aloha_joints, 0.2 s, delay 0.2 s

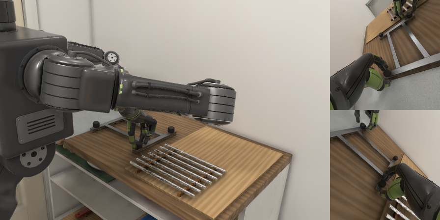R joints 77 37 -103 132 32 -84 95, 380 -79 37, -1 0 -100, 99 13 -1, 33, tips 15 23 124, 24 71 125, 6 71 125, -10 42 60, -21 39 55. L joints 82 38 -97 71 119 -53 -59, 554 155 35, -1 1 -100, -19 98 1, 33, tips 15 -23 124, 24 -72 125, 6 -71 125, -10 -40 61, -21 -39 55. Torso joints 405. Base. Camera -285 -731 524, 72 59 -37, 65 -76 4
[1.425, 0.663, -1.693, 1.239, 2.083, -0.933, -1.032, 0.35, 0.015, -0.023, 0.124, 0.024, -0.072, 0.125, 0.006, -0.071, 0.125, -0.010, -0.040, 0.061, -0.021, -0.039, 0.055, 1.351, 0.651, -1.792, 2.308, 0.556, -1.466, 1.655, 0.34, 0.015, 0.023, 0.124, 0.024, 0.071, 0.125, 0.006, 0.071, 0.125, -0.010, 0.042, 0.060, -0.021, 0.039, 0.055, 0.405, 0.000, 0.000, 0.000]

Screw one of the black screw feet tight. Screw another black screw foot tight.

[1.572, 0.742, -1.932, 1.520, 1.701, -0.573, -0.167, 0.35, 0.015, -0.022, 0.124, 0.024, -0.072, 0.125, 0.006, -0.071, 0.125, -0.010, -0.040, 0.064, -0.021, -0.039, 0.057, 1.500, 0.839, -1.909, 2.222, 0.814, -0.792, 0.826, 0.34, 0.015, 0.023, 0.124, 0.024, 0.072, 0.125, 0.006, 0.071, 0.125, -0.010, 0.040, 0.065, -0.021, 0.039, 0.057, 0.406, 0.000, 0.000, 0.000]
